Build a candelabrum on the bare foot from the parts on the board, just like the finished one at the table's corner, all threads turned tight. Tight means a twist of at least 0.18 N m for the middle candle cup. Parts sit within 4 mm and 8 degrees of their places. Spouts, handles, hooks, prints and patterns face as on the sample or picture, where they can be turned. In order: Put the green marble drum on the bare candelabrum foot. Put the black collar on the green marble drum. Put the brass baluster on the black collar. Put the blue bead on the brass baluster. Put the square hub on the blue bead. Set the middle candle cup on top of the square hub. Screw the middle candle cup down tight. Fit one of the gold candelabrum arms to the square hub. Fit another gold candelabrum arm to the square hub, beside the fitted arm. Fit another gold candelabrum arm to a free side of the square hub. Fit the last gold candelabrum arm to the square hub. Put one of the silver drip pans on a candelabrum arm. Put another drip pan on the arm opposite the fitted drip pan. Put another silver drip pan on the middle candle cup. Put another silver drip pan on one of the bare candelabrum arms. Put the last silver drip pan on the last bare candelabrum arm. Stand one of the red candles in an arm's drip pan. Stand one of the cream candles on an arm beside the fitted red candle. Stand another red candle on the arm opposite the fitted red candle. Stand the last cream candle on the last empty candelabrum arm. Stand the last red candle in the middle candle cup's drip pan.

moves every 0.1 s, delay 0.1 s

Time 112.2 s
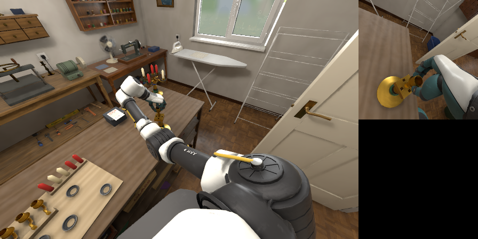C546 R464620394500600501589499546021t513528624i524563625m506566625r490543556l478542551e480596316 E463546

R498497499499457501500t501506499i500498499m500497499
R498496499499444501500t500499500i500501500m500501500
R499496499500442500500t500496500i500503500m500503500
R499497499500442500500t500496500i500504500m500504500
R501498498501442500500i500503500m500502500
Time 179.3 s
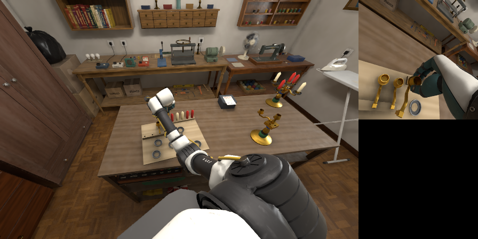C546 R476636402498600496502504600019t516529626i521565628m504562627r490540566l479539560e508617312 E463546

R499498499500500499500
hold
hold
B499498498
B498492490
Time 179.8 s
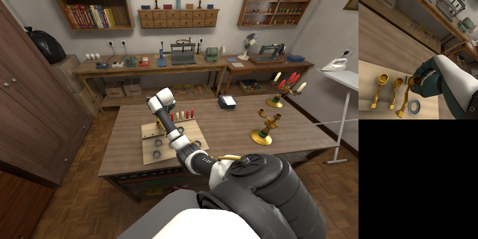C546 R476636402499600496502504600019t516529626i521565628m504562627r490540566l479539560e508616312 E463546

B495484480
B491475469
B488468460
B486463454
B485460449
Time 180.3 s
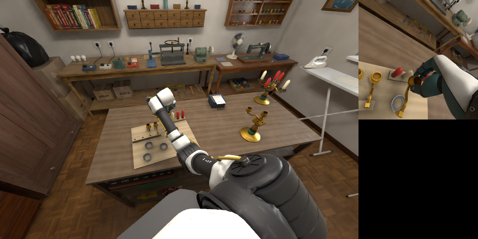C546 R477636402500600496502504600019t516529626i521565628m504562627r490540566l479539560e513617313 E463546

B484458447
B485459447
B486462452
B488466457
B490472465
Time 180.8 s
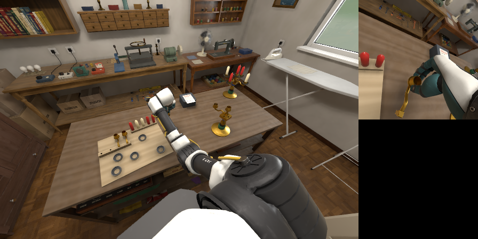C546 R476636402499600496502504600019t516529626i521565628m504562627r490540566l479539560e510616312 E463546

B493480474
B496489485
hold
hold
hold
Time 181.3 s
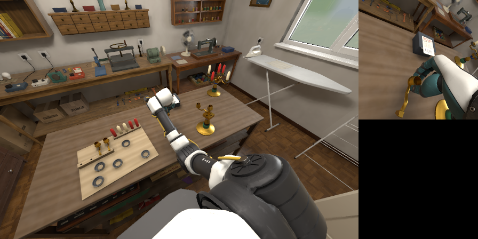C546 R475636402499600496502504600019t516529626i521565628m504562627r490540566l479539560e506616311 E463546

hold
hold
R503498499
hold
hold
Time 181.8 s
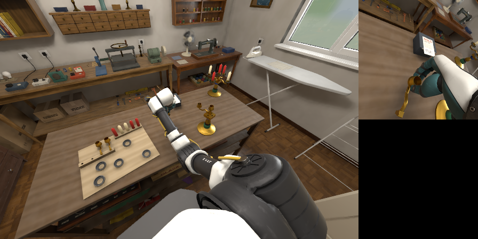C546 R476636402499600496502504600019t516529626i521565628m504562627r490540566l479539560e508616312 E463546

hold
hold
R510495511500505500500
R521491524501511500500
R532485536501516500500
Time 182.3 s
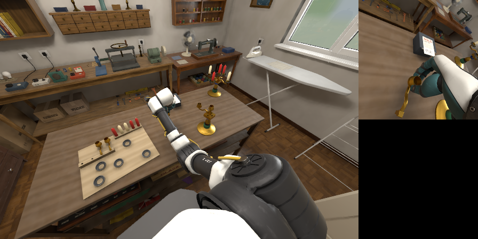C546 R479636405499600496506504600019t516529626i521565628m504562627r490540566l479539560e509614316 E463546

R537482539501519500500
R542476539502520500500
R544472535502519500500
R547469530502518500500
R549468525502518499500
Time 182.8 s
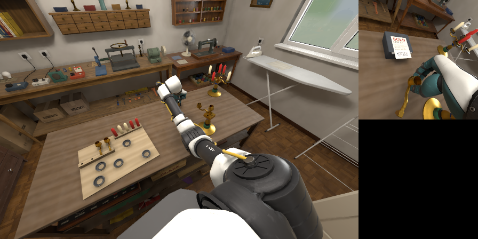C546 R498626424498600499537502593019t516529626i521565628m504562627r490540566l479539560e514601330 E463546

R551468519502517499500
R553469514502516499500
R556471508502514499500
R557476501501513499500
R559482494501511499500
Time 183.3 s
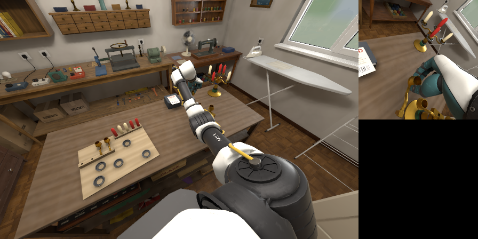C546 R525612433499600502561499579019t516529626i521565628m504562627r490540566l479539560e525591337 E463546

R560490487501510499500
R559500480502508499500
R557508476502507499500
R553516473501505499500
R547520472500503499500
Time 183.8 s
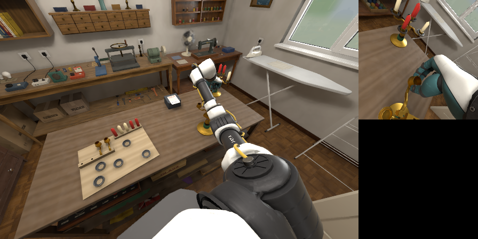C546 R554612425501600505572496569019t516529626i521565628m504562627r490540566l479539560e553596330 E463546

R535520475500502500500
R525516481500501500500
R512508489
hold
hold
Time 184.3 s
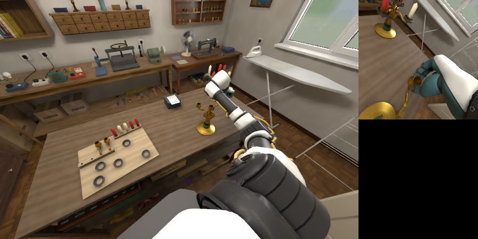C546 R567620417502600505574495567019t516529626i521565628m504562627r490540566l479539560e572593322 E463546

hold
hold
R496500494
R492501490501501501500
R490502489
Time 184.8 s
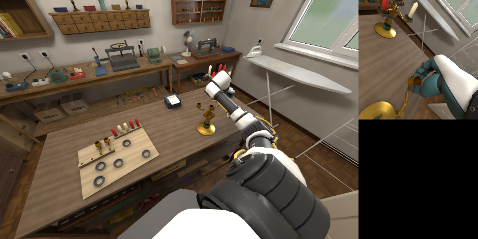C546 R567621416502600505574496567019t516529626i521565628m504562627r490540566l479539560e574593320 E463546

R492502492
R495502495
R497502498
R499502499
R499502499
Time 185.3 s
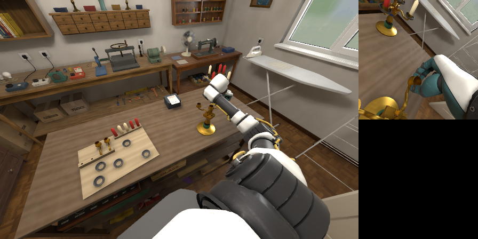C546 R564623413501600506575496567019t516530626i521565628m504562627r490540566l479539560e574594319 E463546

R499502498
R499503498
R500504499
R500505500
R500505499
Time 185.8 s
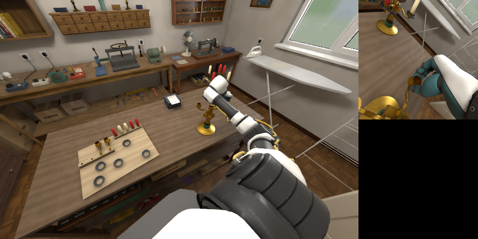C546 R564625413501600505574496567019t516530626i521565628m504562627r490540566l479539560e573595319 E463546

R500504499
R500504499
R499503499501500499500
hold
hold
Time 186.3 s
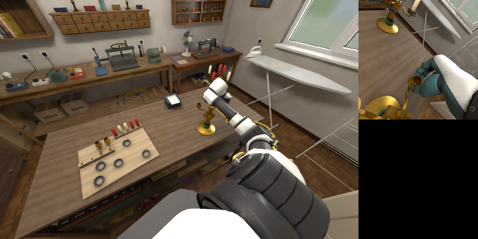C546 R564628413501600506574495567019t516530626i521565628m504563627r490540566l479539560e573597318 E463546

hold
Rt499503499i499493499m500495498
Rt500501500i500499500m500499500
Rt500498500i500502500m500502500
Rt500497500i499504500m500505500
Rt500492499i499508499m500510499
Rt500491498i501509497m502511498
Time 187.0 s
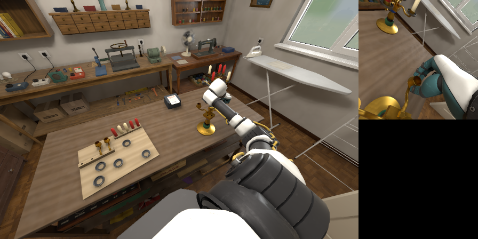C546 R564628413501600506574495567027t515526626i521569628m503566627r490540566l479539560e573597318 E463546

Rt500495498i502504498m502505498
Rt500499499i503500499m502500499
Rt500502500i502498500
Ri501498500
Rm501499500
hold
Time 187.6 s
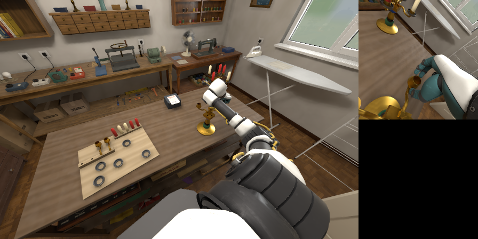C546 R564628413501600506574495567036t516522625i524572626m506572626r490540566l479539560e573597318 E463546

hold
R499485498t499498500i500502500m500502500
R495474498500499500500
R478468502500496500500
R459473506499493500500
R443482507498491501500
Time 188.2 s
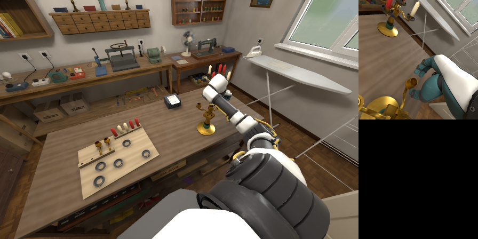C546 R559619414501600506572495569039t515520625i524574626m506574626r490540566l479539560e566598322 E463546

R437491506498490500500
R435501501498489500500
R437508495498489500500
R440516488499489500500
R444522484499489500500
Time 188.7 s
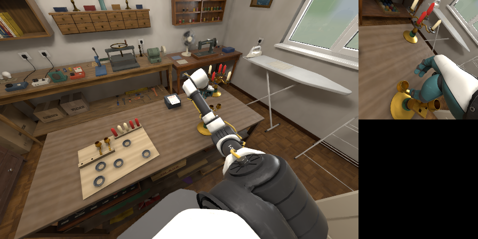C546 R529618415500600502559498581039t515520625i524574626m506574626r490540566l479539560e538608325 E463546

R449527481499490500500
R454528481499492501500
R463526482499493501500
R475520486499495500500
R487510492
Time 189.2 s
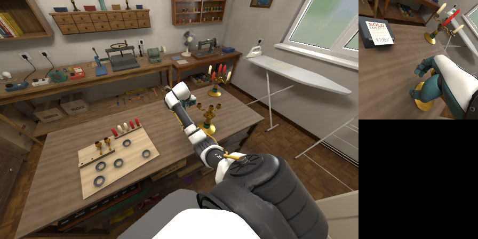C546 R506632407499600501546500589039t515520625i524574626m506574626r490540566l479539560e524617316 E463546

hold
R500498499
hold
hold
hold
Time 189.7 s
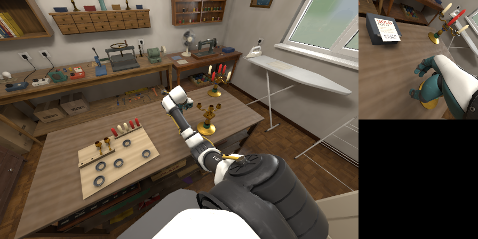C546 R504634406500600500545500589039t515520625i524574626m506574626r490540566l479539560e523617315 E463546

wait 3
B501502504
B503509517
B505518534
B507527551
R494497497 B509533562
B510537569
